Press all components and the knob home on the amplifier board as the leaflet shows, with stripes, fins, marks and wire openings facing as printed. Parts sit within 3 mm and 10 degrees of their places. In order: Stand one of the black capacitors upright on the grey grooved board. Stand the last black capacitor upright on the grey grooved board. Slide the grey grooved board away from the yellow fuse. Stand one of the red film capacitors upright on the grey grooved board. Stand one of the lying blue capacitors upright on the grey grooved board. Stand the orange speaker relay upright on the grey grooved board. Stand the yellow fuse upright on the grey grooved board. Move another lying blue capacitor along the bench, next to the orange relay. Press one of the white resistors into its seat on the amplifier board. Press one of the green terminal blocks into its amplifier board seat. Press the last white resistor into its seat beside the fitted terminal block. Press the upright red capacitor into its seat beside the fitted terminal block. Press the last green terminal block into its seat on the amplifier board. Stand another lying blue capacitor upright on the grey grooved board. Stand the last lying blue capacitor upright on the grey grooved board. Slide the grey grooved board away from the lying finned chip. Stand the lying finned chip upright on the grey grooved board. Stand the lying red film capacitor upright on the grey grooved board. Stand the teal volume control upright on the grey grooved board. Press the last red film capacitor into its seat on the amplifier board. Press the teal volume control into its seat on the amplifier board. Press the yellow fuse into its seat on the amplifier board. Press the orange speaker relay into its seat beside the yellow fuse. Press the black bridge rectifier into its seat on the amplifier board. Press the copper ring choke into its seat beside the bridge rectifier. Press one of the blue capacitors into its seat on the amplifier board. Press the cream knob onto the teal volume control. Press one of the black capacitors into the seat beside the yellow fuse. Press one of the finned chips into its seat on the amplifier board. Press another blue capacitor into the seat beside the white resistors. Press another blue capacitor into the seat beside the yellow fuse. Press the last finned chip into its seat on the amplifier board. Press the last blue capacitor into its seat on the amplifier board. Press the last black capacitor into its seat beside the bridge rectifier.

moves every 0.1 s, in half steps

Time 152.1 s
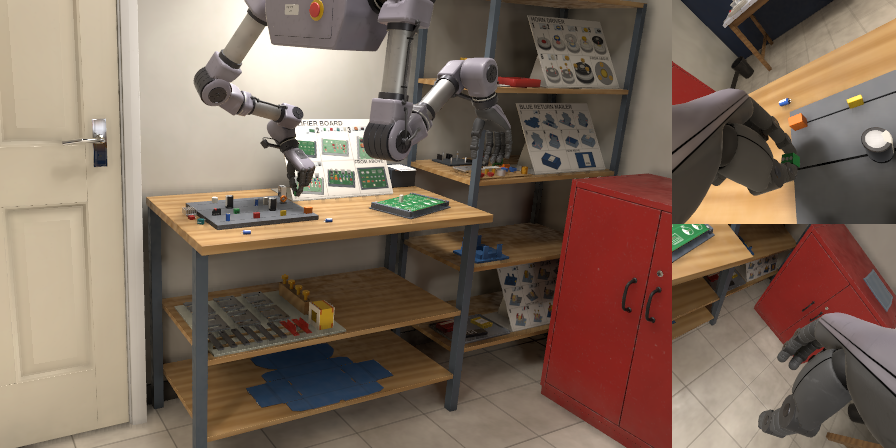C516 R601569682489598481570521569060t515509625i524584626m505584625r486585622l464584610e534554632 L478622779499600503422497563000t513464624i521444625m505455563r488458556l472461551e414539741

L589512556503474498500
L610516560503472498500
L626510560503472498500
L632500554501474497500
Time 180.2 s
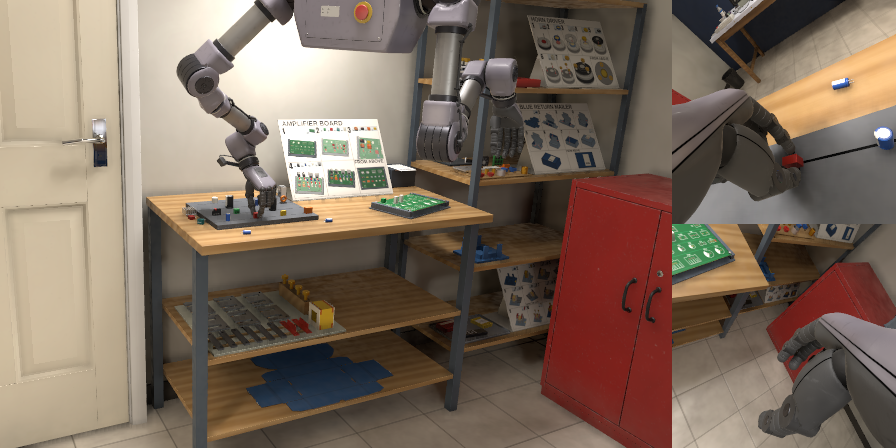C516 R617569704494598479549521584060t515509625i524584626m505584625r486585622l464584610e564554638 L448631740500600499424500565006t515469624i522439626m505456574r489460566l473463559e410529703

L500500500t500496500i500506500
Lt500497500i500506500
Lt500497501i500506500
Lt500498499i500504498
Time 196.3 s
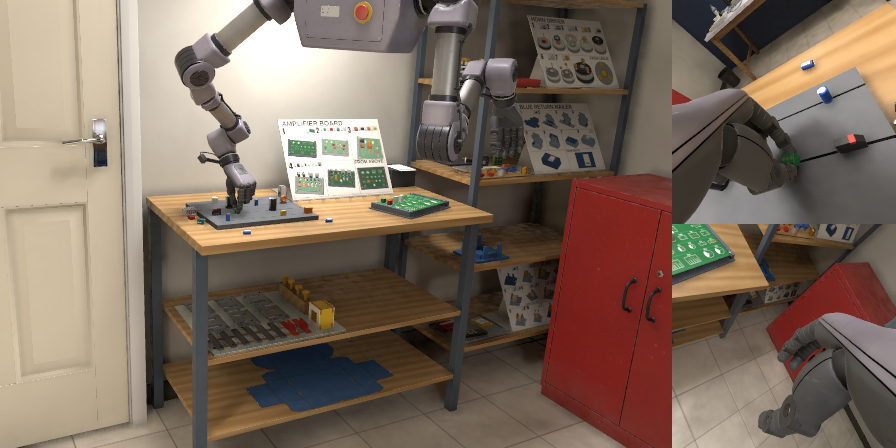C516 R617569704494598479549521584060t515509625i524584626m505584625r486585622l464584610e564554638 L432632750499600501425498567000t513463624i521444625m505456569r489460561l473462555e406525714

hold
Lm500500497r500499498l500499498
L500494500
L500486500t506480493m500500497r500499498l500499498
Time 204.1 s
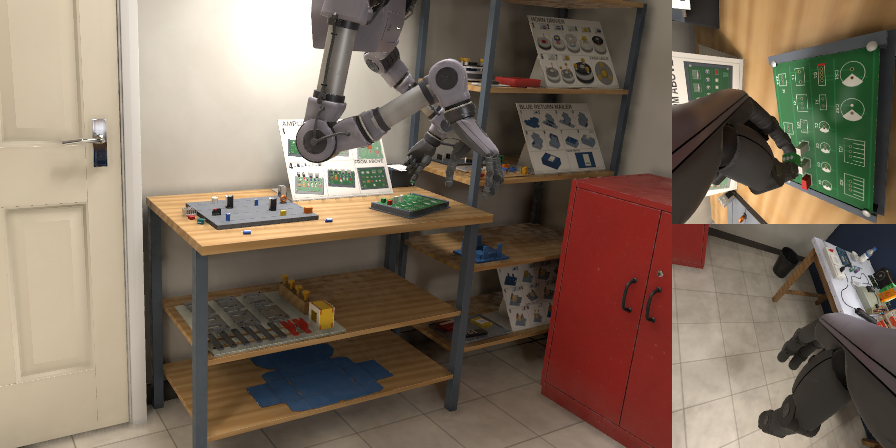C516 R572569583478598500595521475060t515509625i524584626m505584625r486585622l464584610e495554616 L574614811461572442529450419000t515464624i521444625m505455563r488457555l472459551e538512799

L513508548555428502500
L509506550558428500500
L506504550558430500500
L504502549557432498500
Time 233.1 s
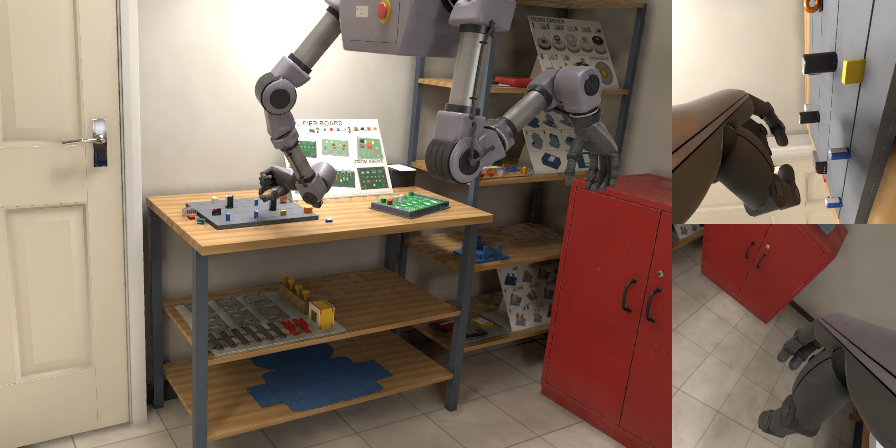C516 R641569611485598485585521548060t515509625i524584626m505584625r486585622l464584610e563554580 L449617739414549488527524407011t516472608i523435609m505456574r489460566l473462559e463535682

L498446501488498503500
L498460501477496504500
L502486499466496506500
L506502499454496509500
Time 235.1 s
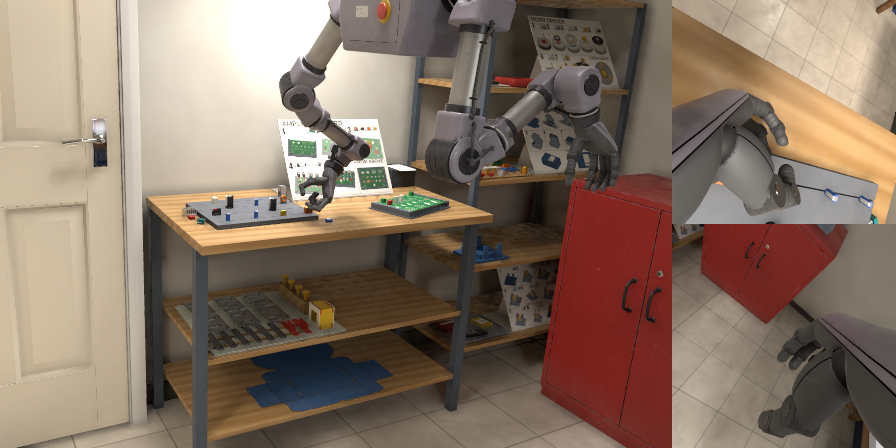C516 R641569611485598485585521548060t515509625i524584626m505584625r486585622l464584610e563554580 L484622747413542473450426545011t516471608i523435609m505456574r489460566l473462559e477537721

L576514527463530434500
L575512525469528437500
L572512523477526442500
L561508520483522447500
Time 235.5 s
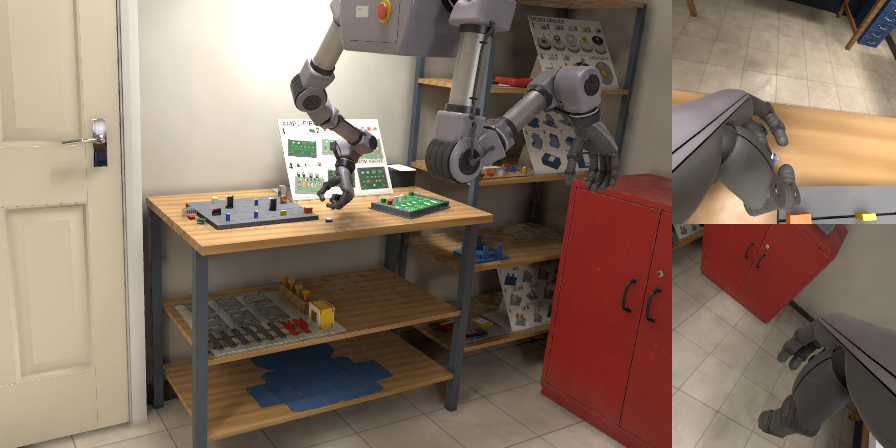C516 R641569611485598485585521548060t515509625i524584626m505584625r486585622l464584610e563554580 L500626753434572477437465569011t516471608i523435609m505456574r489460566l473462559e484538728

L551508516488518456500
L540514513491512466500
L531522509493510476500
L516522504497506488500
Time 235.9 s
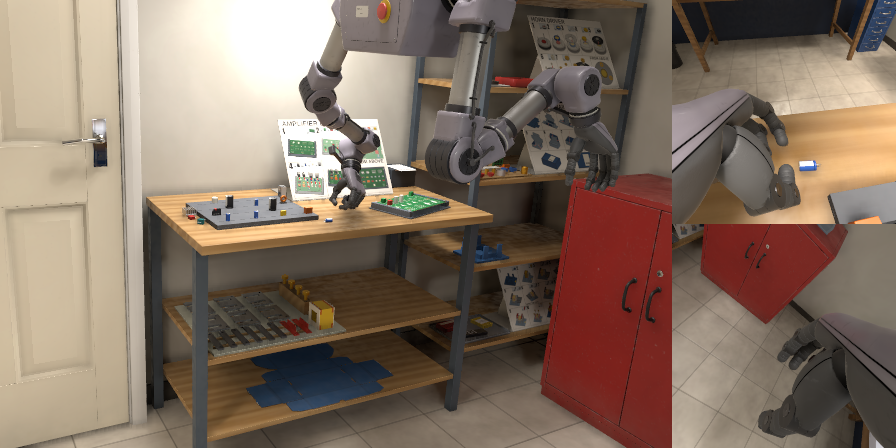C516 R641569611485598485585521548060t515509625i524584626m505584625r486585622l464584610e563554580 L510630756452585477438486578011t516471608i523435609m505456574r489460566l473462559e491539731

L505518501500502496500
hold
L500504500
hold
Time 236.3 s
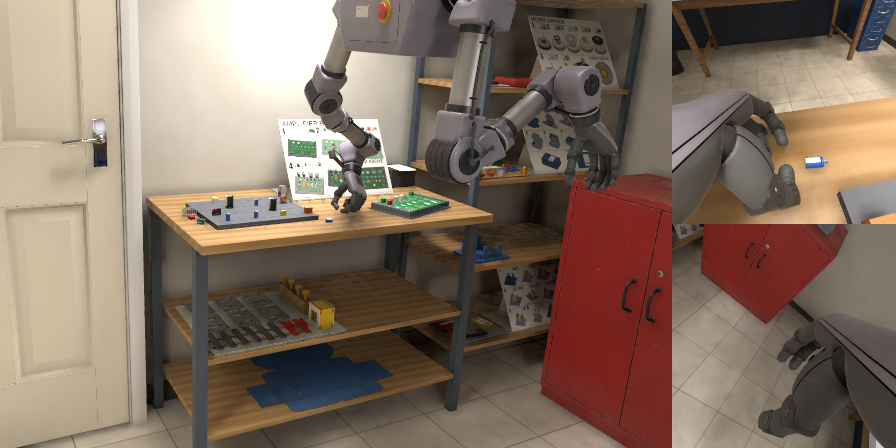C516 R641569611485598485585521548060t515509625i524584626m505584625r486585622l464584610e563554580 L511632756454586477439488578011t516471608i523435609m505456574r489460566l473462559e494540731

hold
L500478500
L498458501
L495458503502500496500
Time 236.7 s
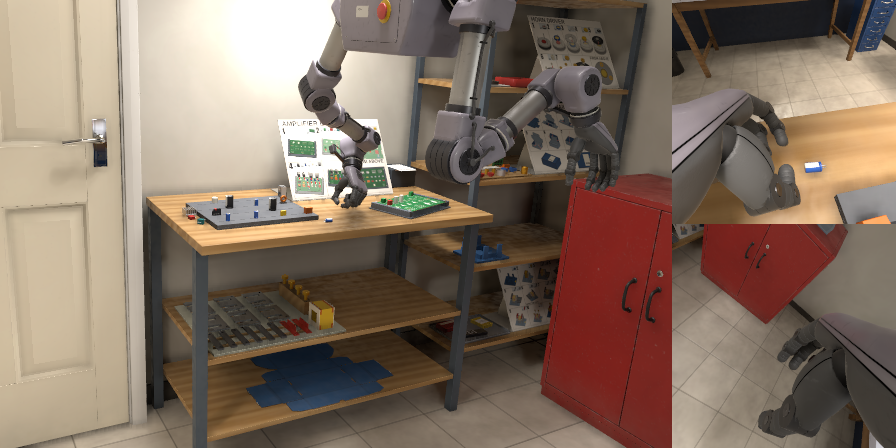C516 R641569611485598485585521548060t515509625i524584626m505584625r486585622l464584610e563554580 L510627756454586478439487578011t516471608i523435609m505456574r489460566l473462559e489538731

L497472499504502491500
L498504497504504488500
L495534496504504488500
L498542497502502492500
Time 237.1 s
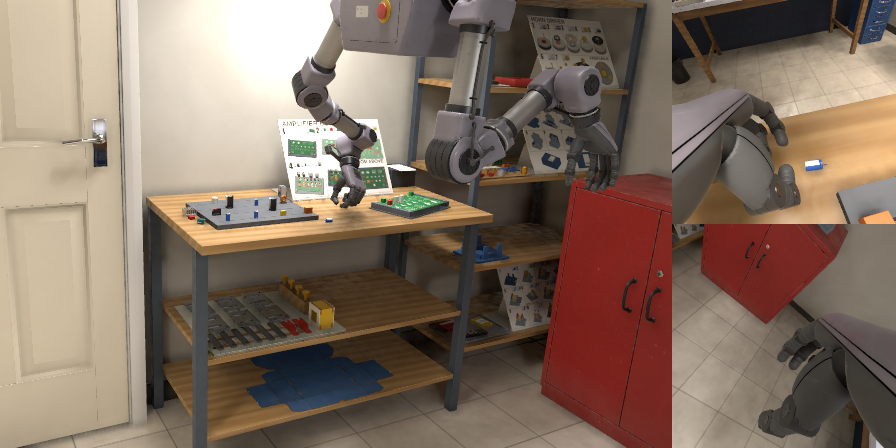C516 R641569611485598485585521548060t515509625i524584626m505584625r486585622l464584610e563554580 L510629756460590482440490579011t516471608i523435609m505456574r489460566l473462559e484536731

L499532498501502495500
L501516502
hold
hold
hold
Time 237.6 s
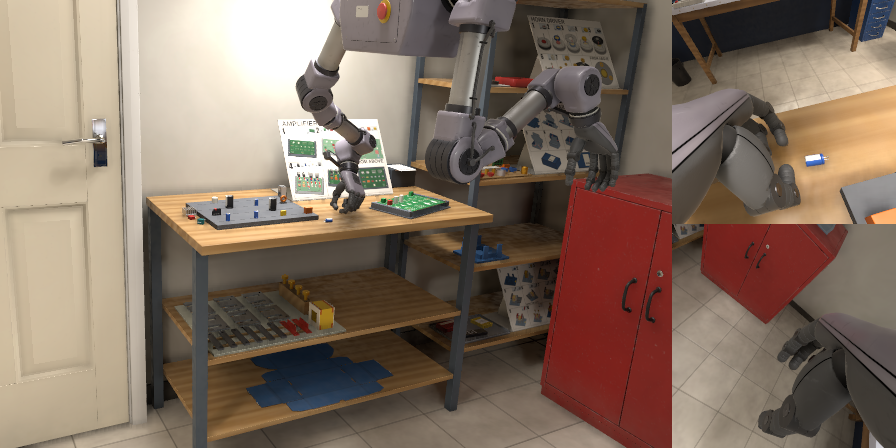C516 R641569611485598485585521548060t515509625i524584626m505584625r486585622l464584610e563554580 L510632756462591482440490580011t516471608i523435609m505456574r489460566l473462559e487538730

L479512489
L462526479501500502500
L463532478
L478530487
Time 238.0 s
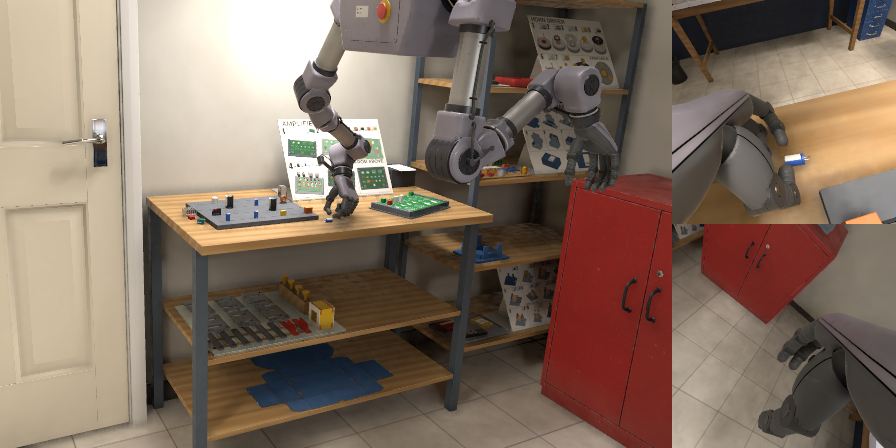C516 R641569611485598485585521548060t515509625i524584626m505584625r486585622l464584610e563554580 L505636753461590483440490580011t516471608i523435609m505456574r489460566l473462559e486539728

L493524497
L496520498
hold
L500506500
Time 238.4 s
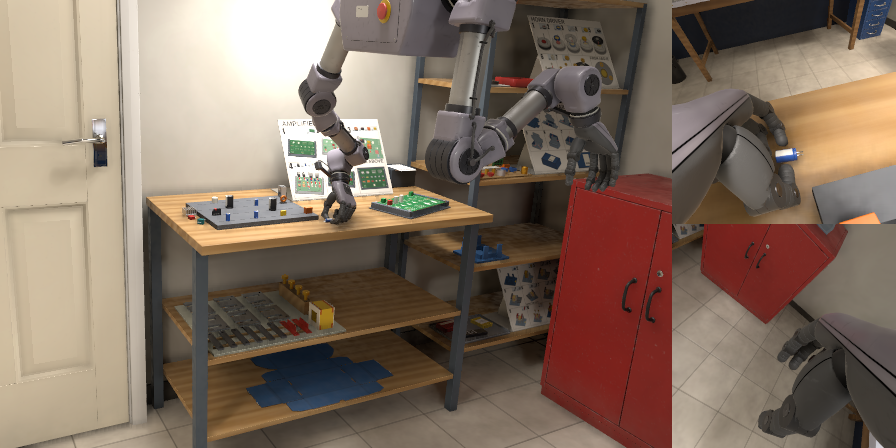C516 R641569611485598485585521548060t515509625i524584626m505584625r486585622l464584610e563554580 L503640752461590482440490580011t516471608i523435609m505456574r489460566l473462559e490540728

Li500500501
Li500500501
Lt500498499i500502500m500500498r500500498l500500499
Lm500500497r500500497l500500497
Lt500498500m500500497r500500497
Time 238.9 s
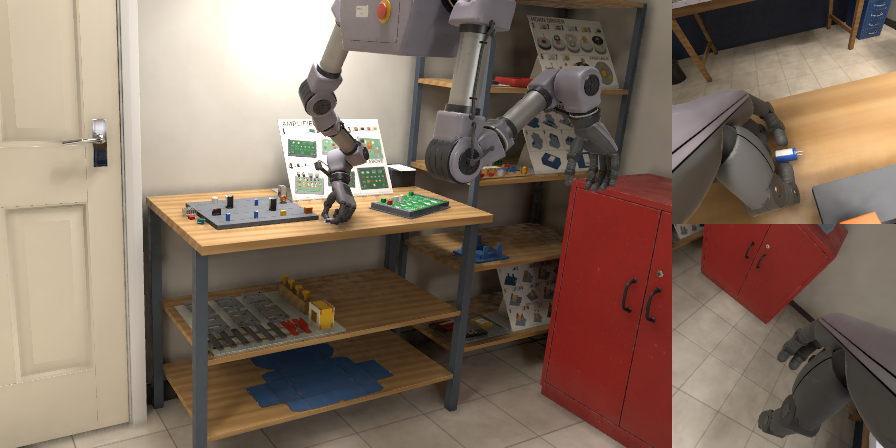C516 R641569611485598485585521548060t515509625i524584626m505584625r486585622l464584610e563554580 L503640752461591482440490580009t516470607i522436608m505456572r489460564l473462558e490541728

Lm500500497r500500497l500500498
Lt500499500m500500497r500500497l500500498
Lt500499500i500501501m500500497r500500497l500500498
Li500502501m500500497r500499498l500499498
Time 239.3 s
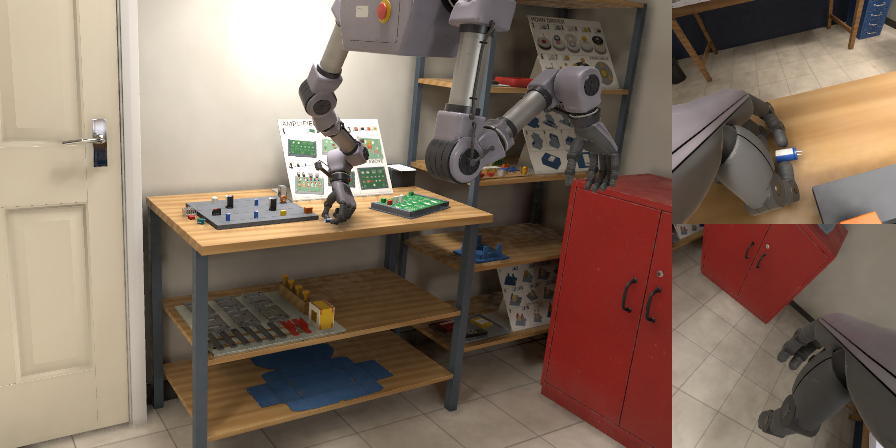C516 R641569611485598485585521548060t515509625i524584626m505584625r486585622l464584610e563554580 L503640752461591483440490580007t516469607i522437608m505456569r489460561l473462555e490541728

L500498500t500499500
L500492500r500499499l500499499
L498480501t500498500i500502500
L498466501
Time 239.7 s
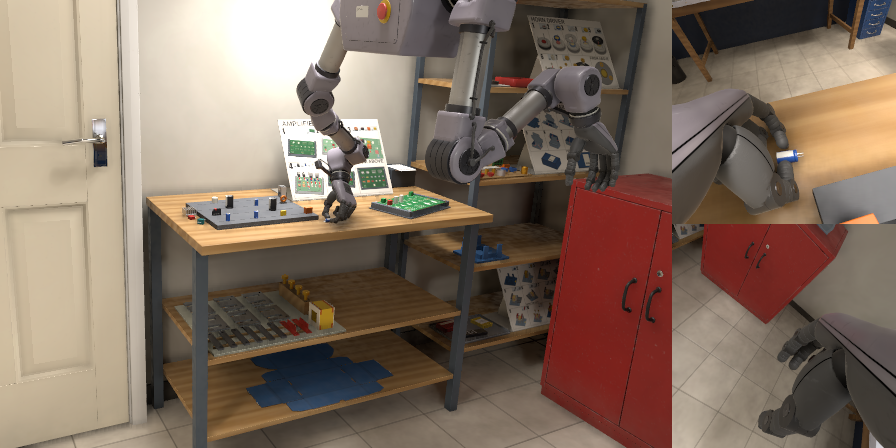C516 R641569611485598485585521548060t515509625i524584626m505584625r486585622l464584610e563554580 L504639752461591483440490580005t516468607i522439609m505456567r488458559l473461554e487540728

L494454501502498503500t499501501i500500501m500500508r500502507l500501506
L486446497501496509500t500498501i500503501
L479452492501492518500t500497501i500504501m500500506
L482474492501492513500t500496500i500505500
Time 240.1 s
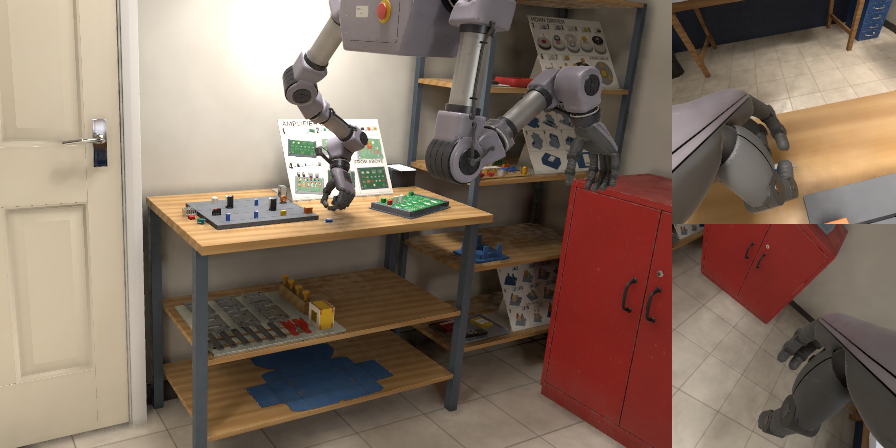C516 R641569611485598485585521548060t515509625i524584626m505584625r486585622l464584610e563554580 L501628751456588483439484578002t516466608i522442610m505457574r489460566l473462559e476532729

Lt500496500i500505500
Li500505500
Lt500497500i500505500
L500496500t500497500i500504500
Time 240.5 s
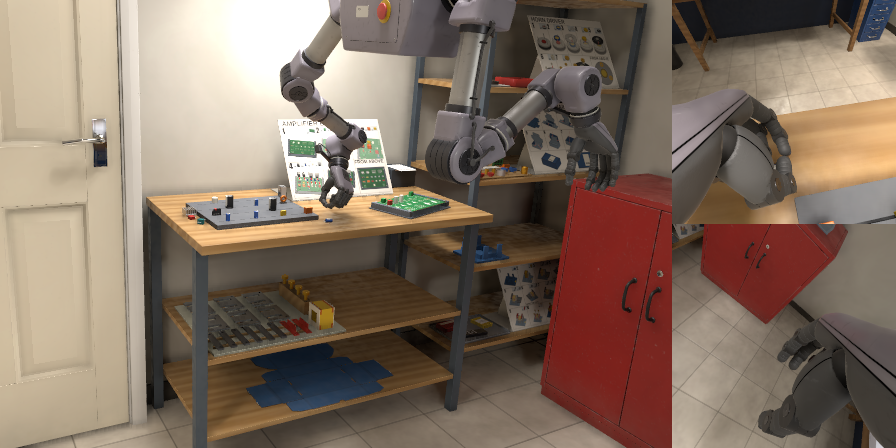C516 R641569611485598485585521548060t515509625i524584626m505584625r486585622l464584610e563554580 L500628751454587482438483577000t516462608i521448610m505457574r489460566l473462560e475532729

L500488500t500496500
L498474501t500496500
L498456501t500499499i500503498m500500499l500500499
L498442501t500498498i499504497m500500497r500499498l500500498
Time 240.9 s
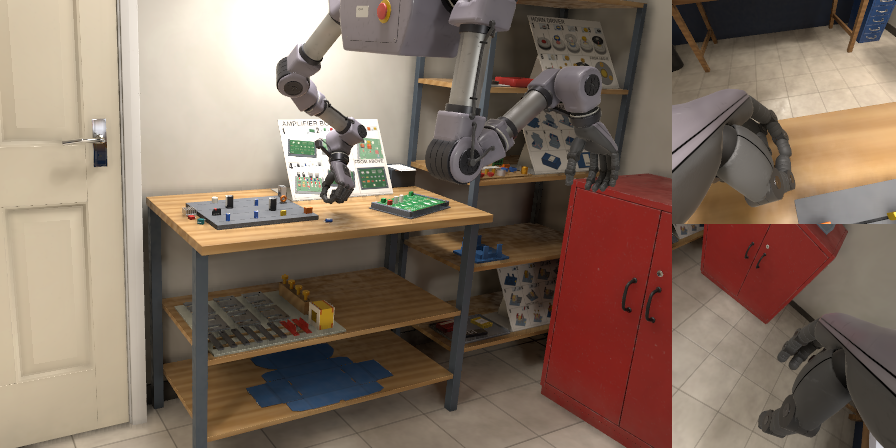C516 R641569611485598485585521548060t515509625i524584626m505584625r486585622l464584610e563554580 L500622751454587482438483577000t515460609i521449610m505457574r489460566l473462559e471527731

L498434501i500504498r500500497l500500497
L500444500m500500497r500500497
L502468499m500500497r500500497l500500498
L502490499r500499498l500500498
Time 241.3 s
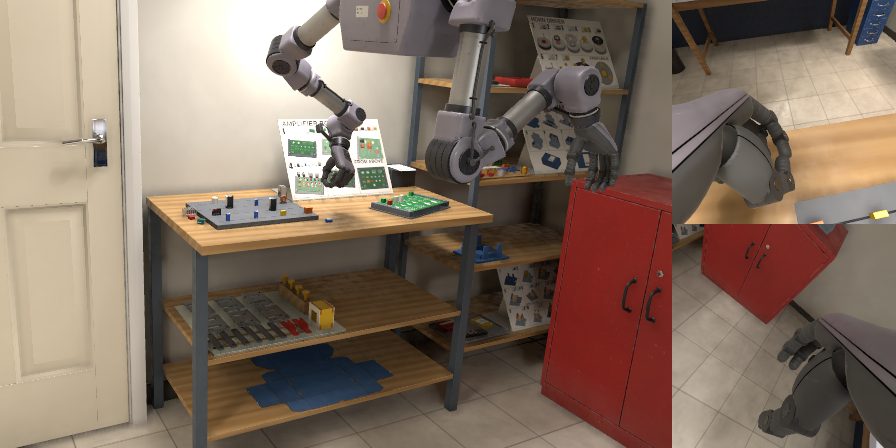C516 R641569611485598485585521548060t515509625i524584626m505584625r486585622l464584610e563554580 L500611751454587483438483577000t515460608i521450610m505456570r489460562l473462556e465514739

Lm500500498r500499498
hold
L498496501
L500482500
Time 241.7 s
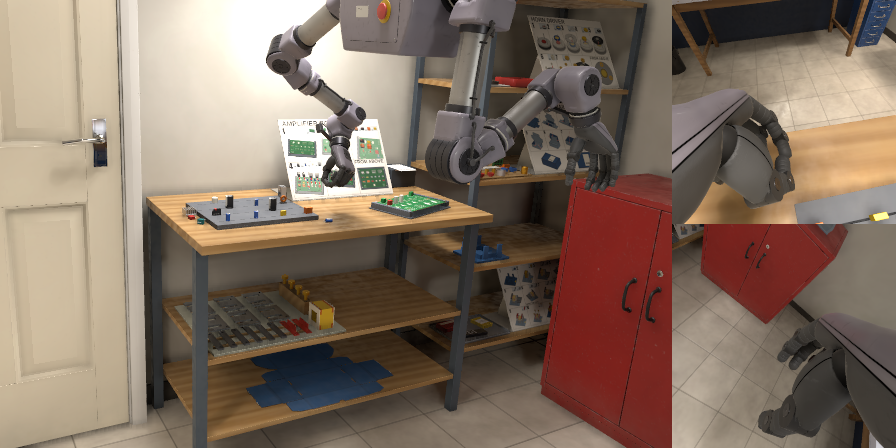C516 R641569611485598485585521548060t515509625i524584626m505584625r486585622l464584610e563554580 L500611751454587482438483577000t515460608i521450610m505456568r489459561l473462555e465513739

L498462501i500502498
L498438504
L500436500t501498499
L502460499i500502499
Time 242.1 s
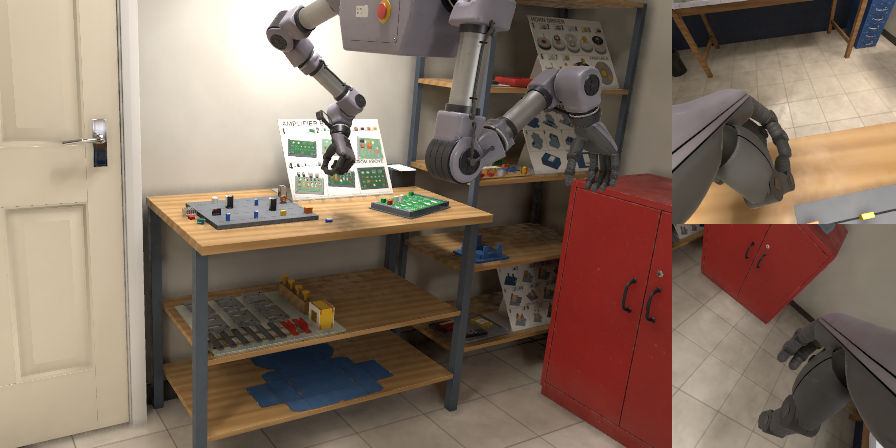C516 R641569611485598485585521548060t515509625i524584626m505584625r486585622l464584610e563554580 L499602751454587483438483577000t515460608i521450609m505456568r489459561l473462555e465494751

hold
hold
hold
L499524533507500496500t500499499i500501499
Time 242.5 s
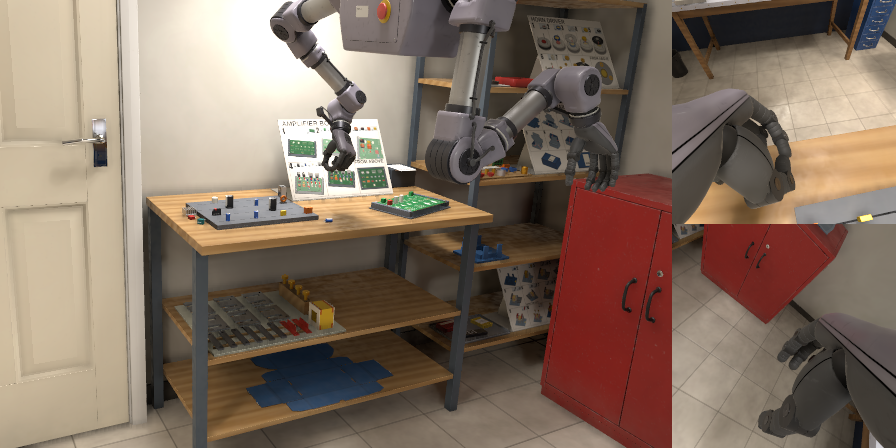C516 R641569611485598485585521548060t515509625i524584626m505584625r486585622l464584610e563554580 L500599751454587482438483577000t515460608i521450609m505456568r489459561l473462555e467491753

L499554561513500490500t500504500i500495500m500500502r500500502l500500502
L509588558510500489500t500510501i501488500m500500505r500501504l500500504
L521610536504502491500t500512501i501486501m500500506r500501505
L542618496494504494500m500500504l500500503
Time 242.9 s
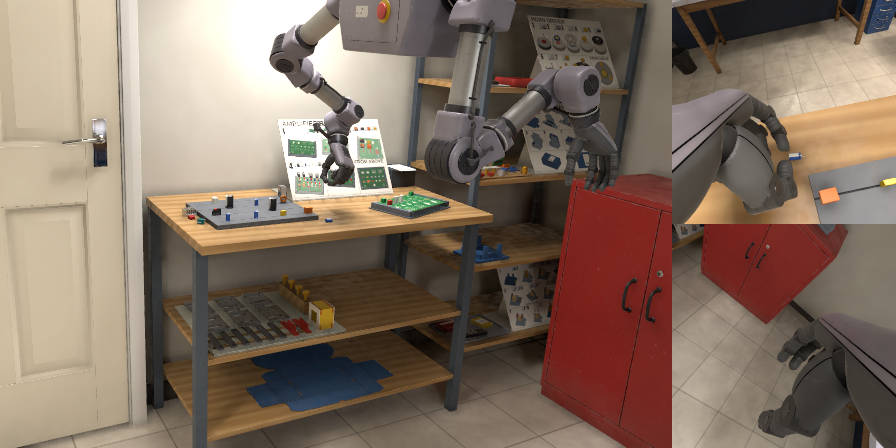C516 R641569611485598485585521548060t515509625i524584626m505584625r486585622l464584610e563554580 L501615762460591487437483575006t515469609i522439609m505457573r489460564l473462558e469517740

L555606467488508496500t500504500
L547576465489508497500t500500499i500499500
L525544480t500499500
L504518495
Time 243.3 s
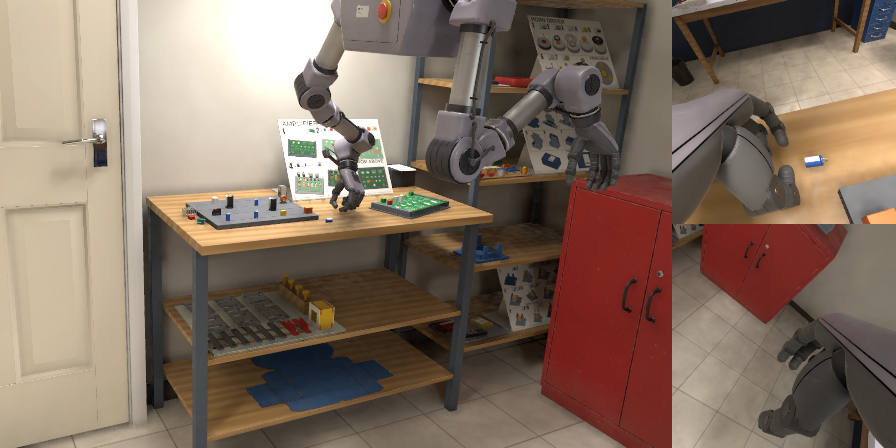C516 R641569610485598485585521548060t515509625i524584626m505584625r486585622l464584610e563554580 L510631756462591482439491579011t515472608i523435610m505457574r489460566l473462560e486537731

hold
hold
hold
L480514491500502500500
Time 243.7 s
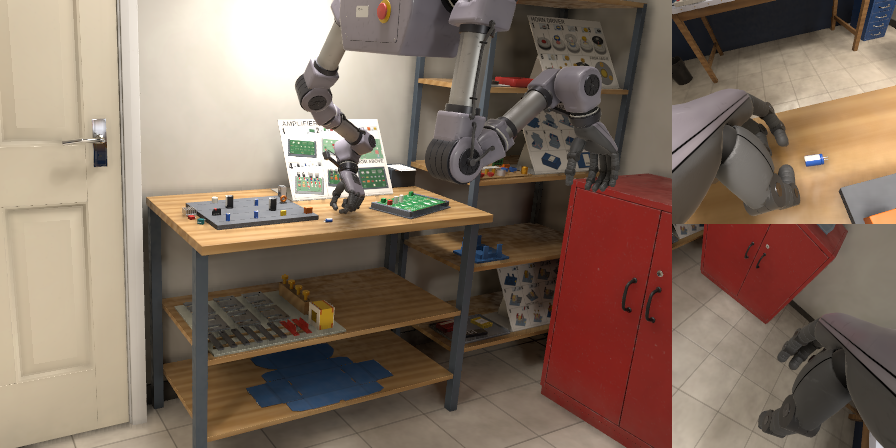C516 R641569611485598485585521548060t515509625i524584626m505584625r486585622l464584610e563554580 L510632756462591482439490579011t515471609i523435610m505457574r489460566l473462560e487538730

L464526479
L464532475499502503500
L478530487501502502500
L493526497
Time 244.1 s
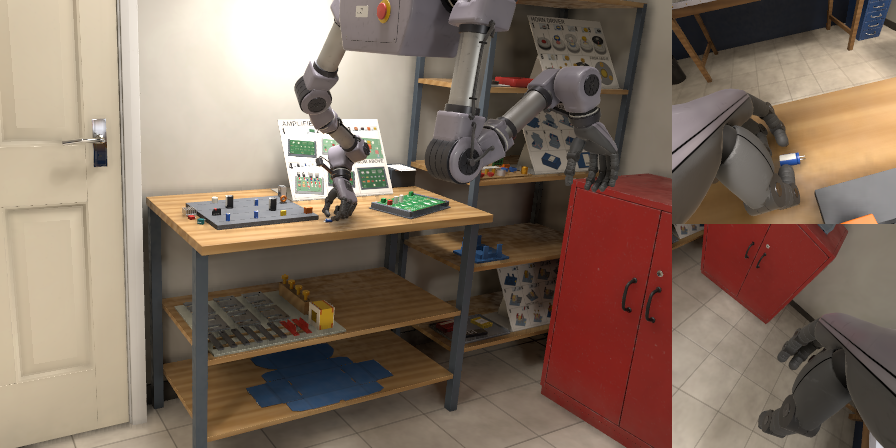C516 R641569611485598485585521548060t515509625i524584626m505584625r486585622l464584610e563554580 L504638752461590483441490580011t515471609i523435610m505457574r489460566l473462560e487539728

L497520499
L500510500
L500506500
Lt500501500
Lt500499500i500501501
Lt500496500i500504500
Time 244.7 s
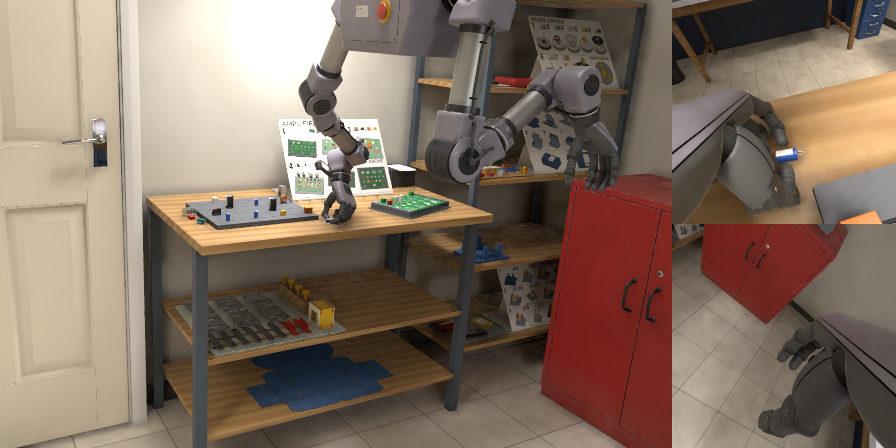C516 R641569611485598485585521548060t515509625i524584626m505584625r486585622l464584610e563554580 L503640752461590483441490580010t516471608i523435609m505457574r489460566l473462560e490541728

hold
Li500504501
Li500504501
Lt499498500
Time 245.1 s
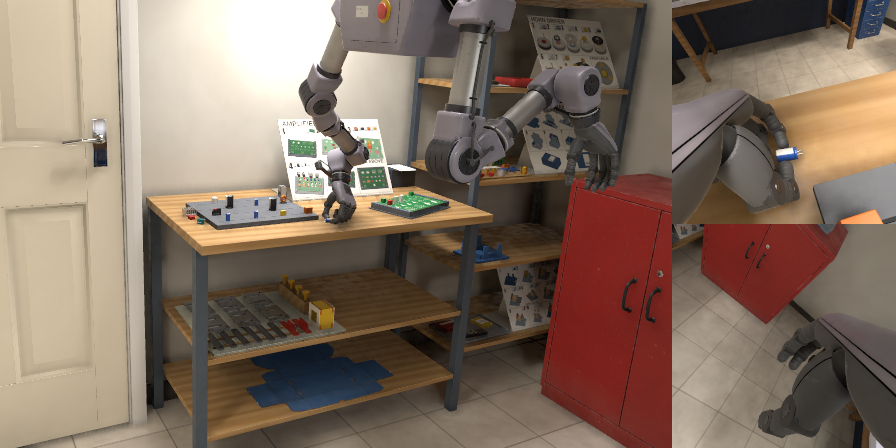C516 R641569611485598485585521548060t515509625i524584626m505584625r486585622l464584610e563554580 L504640752461591483441490580005t516468608i522440609m505457574r489460566l473462560e490541728

Li499504501
Lt499497501i499504501
Lt500501500i500500501
Lt500499499i500501499m500500498r500500499l500500498
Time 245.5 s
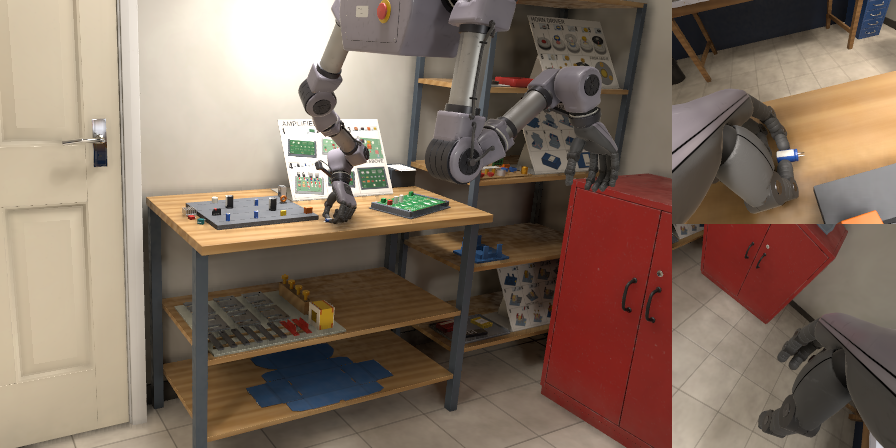C516 R641569611485598485585521548060t515509625i524584626m505584625r486585622l464584610e563554580 L504640752461591483441490580002t516467608i522442609m505457574r489460566l473462560e490541728

Lm500500497r500500497
Lt500497499i500502499m500500497l500500497
Lt500497500m500500497r500500497
Li500502500m500500497r500500497l500500498
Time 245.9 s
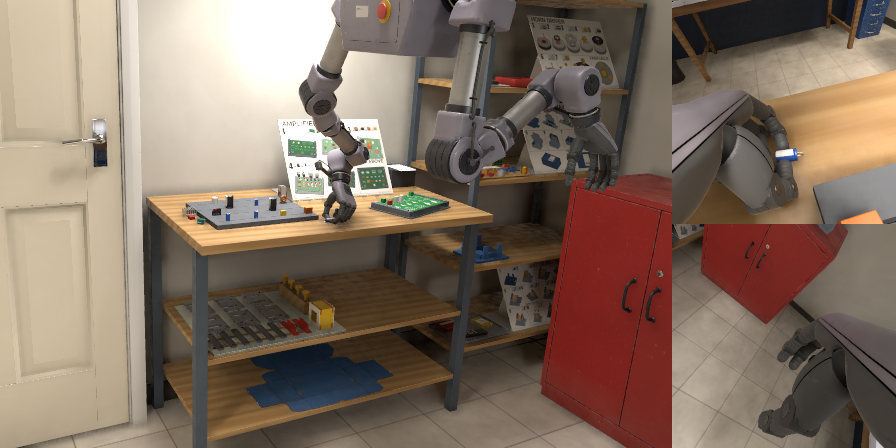C516 R641569611485598485585521548060t515509625i524584626m505584625r486585622l464584610e563554580 L504640752461591483441490580002t516467607i522442608m505457571r489460563l473462557e490541728

hold
Lm500500497r500499498l500500498
L501500497
L501496497
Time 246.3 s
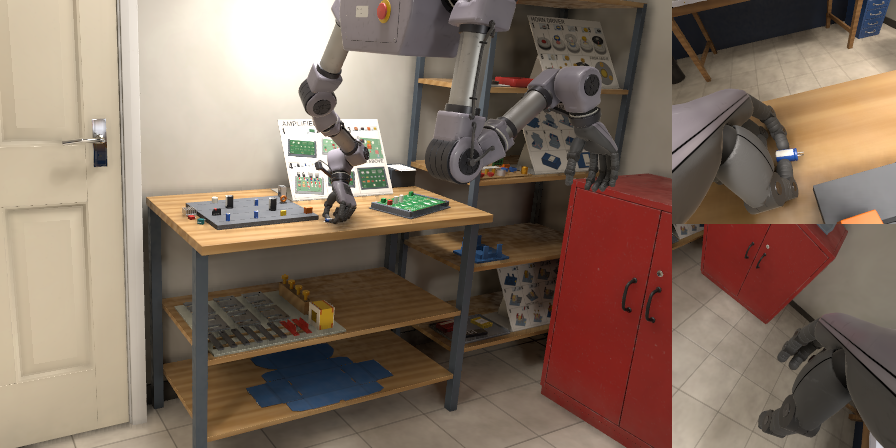C516 R641569611485598485585521548060t515509625i524584626m505584625r486585622l464584610e563554580 L504640752461591483441489580002t516466608i522443609m505457567r489459560l473462555e490541727

L499490498i500503499m500499499r500499499l500499499
L498484501i500502500
L499478503m500500501
L500478500r500500501l500500501
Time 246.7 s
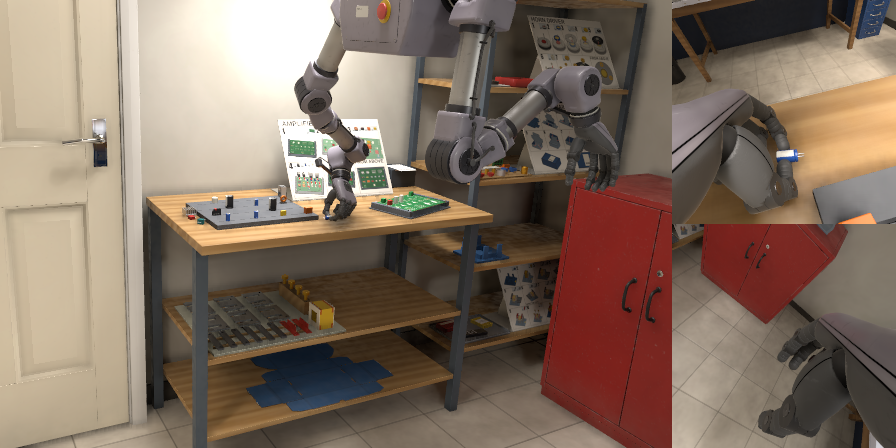C516 R641569611485598485585521548060t515509625i524584626m505584625r486585622l464584610e563554580 L503637752461591483441489580002t515466608i522443610m505456567r488458559l473461554e486539728

L502486499i500503499
L499494498
L500498500
hold
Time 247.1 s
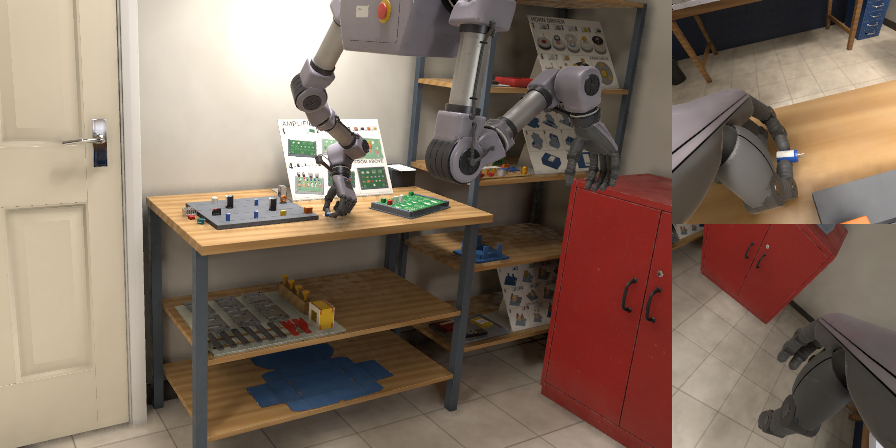C516 R641569611485598485585521548060t515509625i524584626m505584625r486585622l464584610e563554580 L503635752461591483441489580002t515466608i522443610m505456568r488458560l473461555e484538728

L501498502
L500484500
L498466501
L487452498501496509500
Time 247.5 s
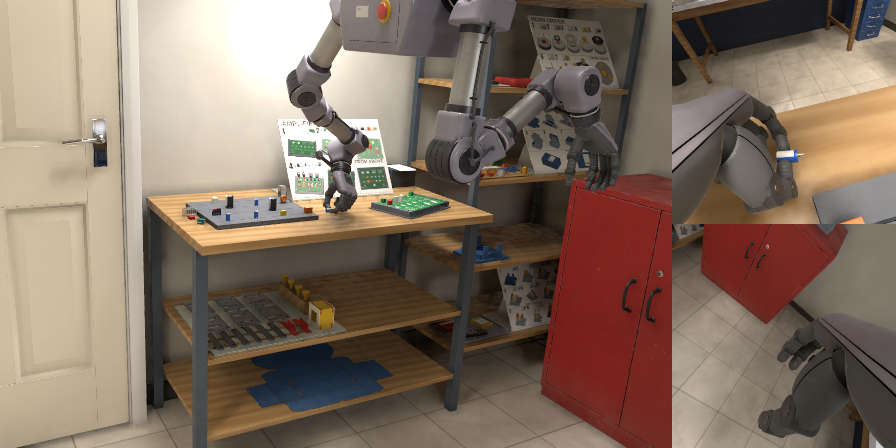C516 R641569611485598485585521548060t515509625i524584626m505584625r486585622l464584610e563554580 L504632752461591483441489580002t515466608i522443610m505456568r488458560l473461555e480535728

L479446496502490520500
L467462492506484529500
L460484491507480535500
L453498488510474545500t501497499
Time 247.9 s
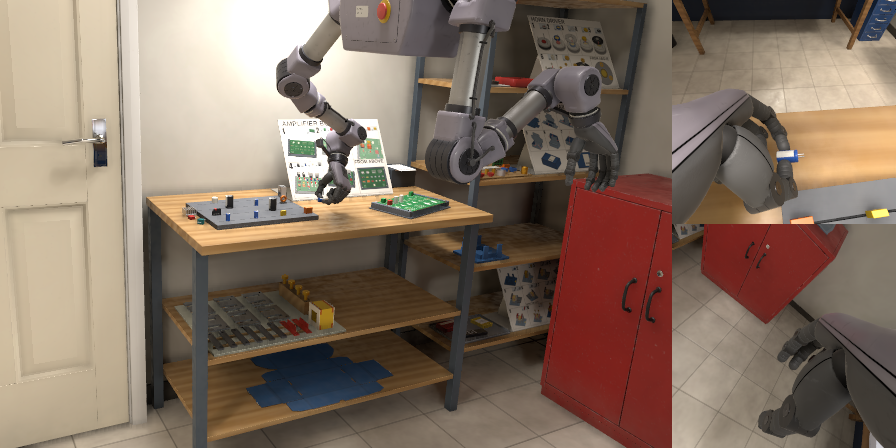C516 R641569611485598485585521548060t515509625i524584626m505584625r486585622l464584610e563554580 L497624751446582482437475573002t515466608i522443610m505456568r488458560l473461555e472529730

L448502487515470552500
L441502486523464558500
L438502486528462563500
L440500485533460564500
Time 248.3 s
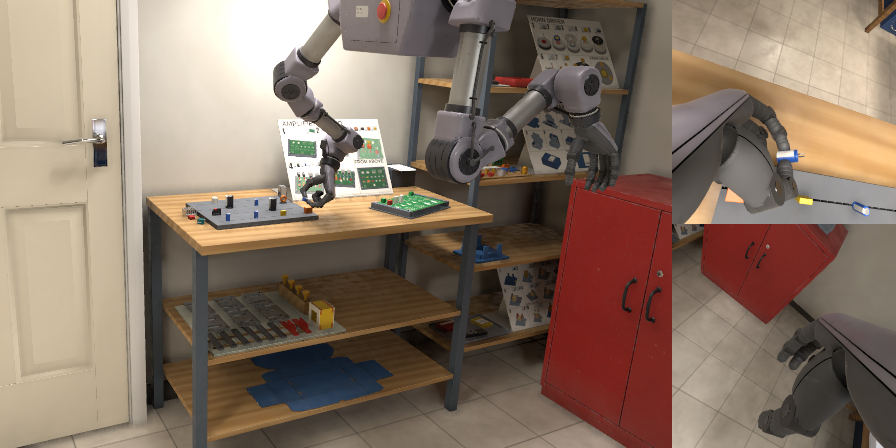C516 R641569611485598485585521548060t515509625i524584626m505584625r486585622l464584610e563554580 L482623747420554473441435547002t516466608i522443610m505456568r488458560l473461555e470531725

L441498484539458565500
L444494484545458564500
L448494487551458563500i500503498
L453494488555460558500
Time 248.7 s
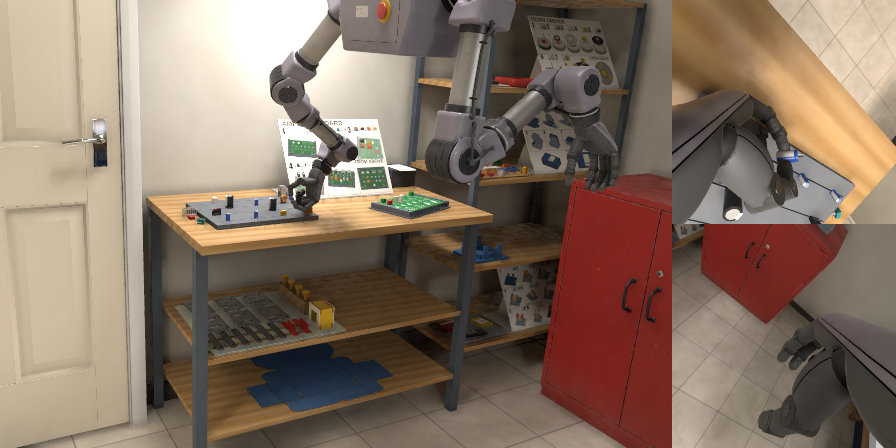C516 R641569611485598485585521548060t515509625i524584626m505584625r486585622l464584610e563554580 L472621744412528461465407511002t516466608i522443609m505456568r488458560l473461555e469533718

L453494488561460555500m500500499r500500499l500500499
L457492491566464552500
L461492493569466550500
L465490493573468545500
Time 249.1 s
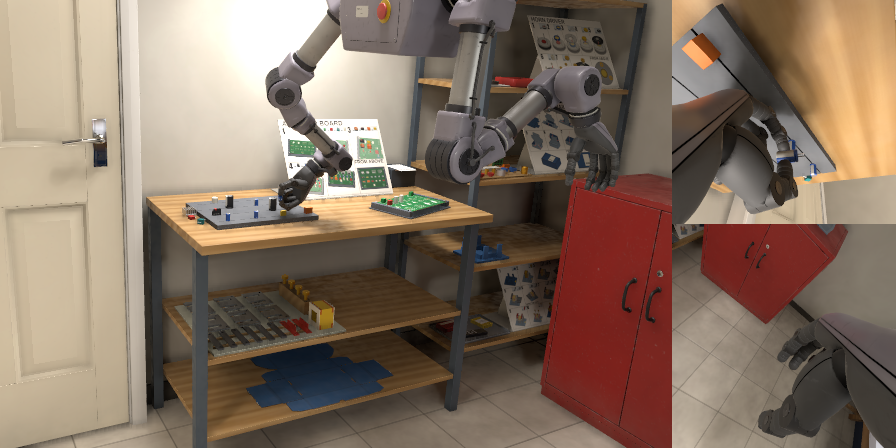C516 R641569611485598485585521548060t515509625i524584626m505584625r486585622l464584610e563554580 L463619741417516446506407463001t516466608i522443609m505456567r488458559l473461554e467535711

L466490494576470541500
L468488498580472536500
L473486502582476533500
L479484503581482526500
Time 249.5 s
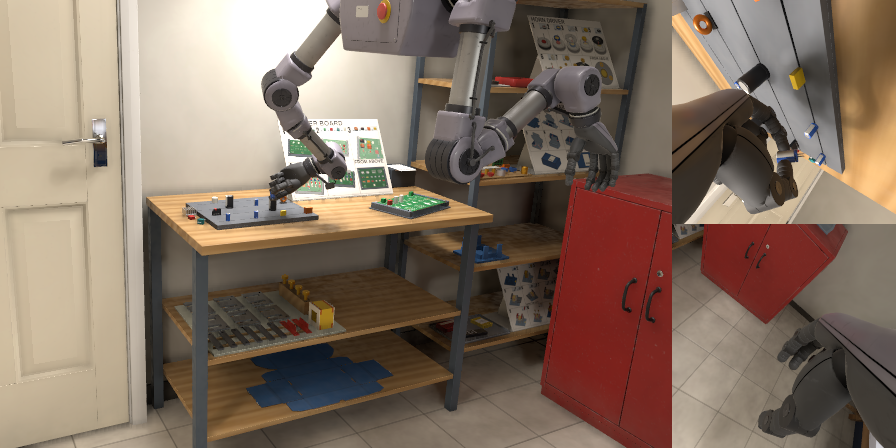C516 R641569611485598485585521548060t515509625i524584626m505584625r486585622l464584610e563554580 L456616740424529442542453422001t516466608i522443609m505456567r488458559l473461554e465535703

L481484504578486521500
L486482504573488517500
L487482505566490514500
L491486505557494510500
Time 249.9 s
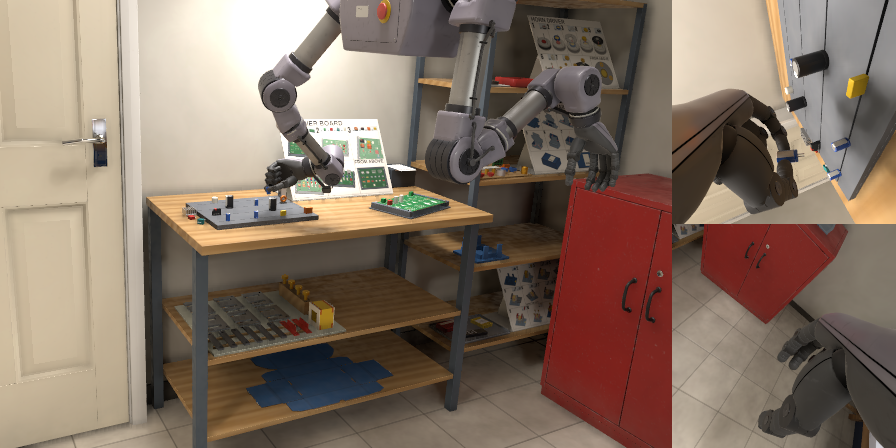C516 R641569611485598485585521548060t515509625i524584626m505584625r486585622l464584610e563554580 L453613742424546455552502414001t516466608i522443609m505456567r488458559l473461554e464536697

L493492504549498508500
L497506502538500505500
L499520503528500504500
L501528502514500501500i500502499
